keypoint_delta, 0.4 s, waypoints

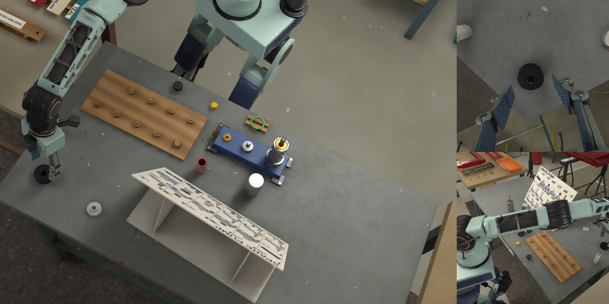R -325 1419 568, -14 98 -14, 71 0 -71, 68. Base. Camera 1495, 11 91 40, 99 -12 0

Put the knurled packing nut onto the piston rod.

R491547497498500499498500499
